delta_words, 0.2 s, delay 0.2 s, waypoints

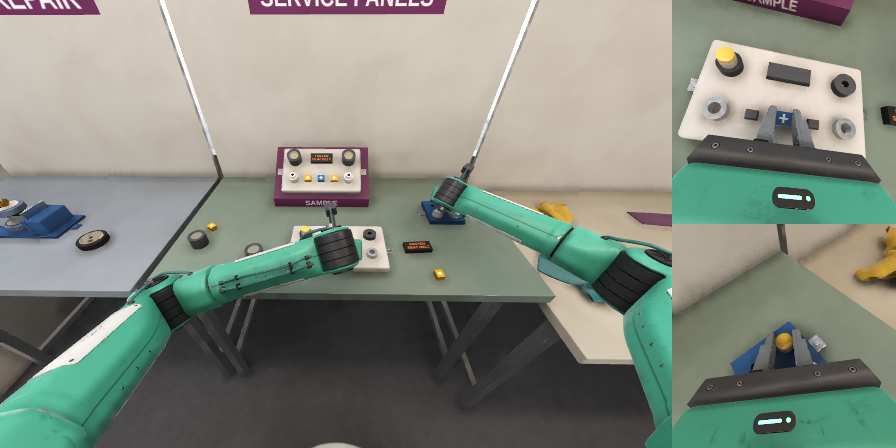R 397 482 693, 41 60 68, 86 0 -51, 25. L 4 475 455, 1 72 69, 100 0 -1, 23. Base. Head 0 40. Camera 516, 0 64 77, 100 0 0

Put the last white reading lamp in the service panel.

R left 1 away 1 tipaway 0 close 25 L up 2 tipnear 1 cw 1 close 22 B500499500 E499500
